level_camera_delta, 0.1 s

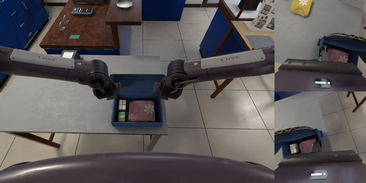R 135 573 371, 6 85 52, 98 5 -19, 6. L -132 573 371, -5 85 52, 98 -5 19, 6. Base. Head 0 57. Camera 791, 0 84 54, 100 0 0

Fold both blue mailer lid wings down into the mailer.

R500508487511500500502 L500509486511500501502 B500500500
